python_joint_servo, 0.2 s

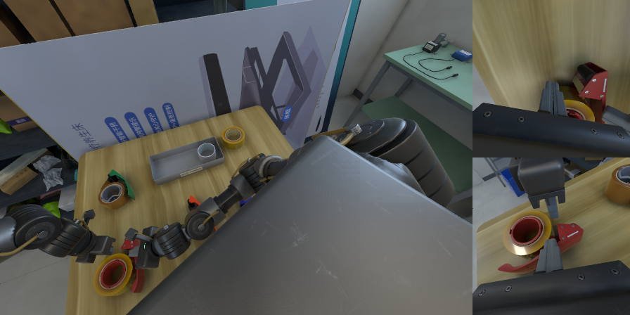R joints 33 12 -91 99 9 -49 -136, 404 124 73, 50 61 -62, 77 -63 0, 0. L joints 77 22 -118 90 -57 -12 -65, 479 190 47, 0 0 -100, -68 -73 0, 0. Torso joints 812. Base. Camera 100 -50 757, 42 -39 -82, -69 -73 0
right.servo_j([0.571, 0.210, -1.593, 1.726, 0.149, -0.856, -2.379])
right.gripper.move(0.000)
left.servo_j([1.342, 0.382, -2.061, 1.577, -0.994, -0.218, -1.140])
left.gripper.move(0.000)
torso.move(0.812)
base.move(0.000, 0.000, 0.000)

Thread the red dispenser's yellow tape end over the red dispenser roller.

right.servo_j([0.568, 0.206, -1.586, 1.704, 0.114, -0.858, -2.360])
left.servo_j([1.341, 0.363, -2.055, 1.543, -0.998, -0.201, -1.136])
